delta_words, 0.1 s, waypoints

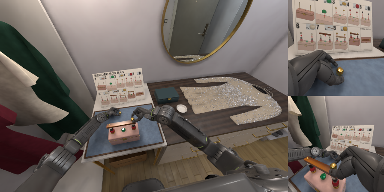R -61 478 296, -68 70 -22, -35 -4 94, 9, tips 14 24 105, 13 53 106, 6 38 53, -8 36 47, -19 35 43. L -212 675 477, 66 71 24, 34 0 -94, 21, tips 12 -16 105, 13 -63 106, 5 -36 62, -8 -34 55, -18 -33 50. Base. Camera 1538, 0 71 71, 100 0 0

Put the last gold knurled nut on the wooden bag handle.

R down 1 close 9t500505498i501494498m500500501r500499502l501500502 L right 4 down 4 away 2 tipaway 0 close 15t500491499i501514499m500500500r500500500l500500500 B500500500
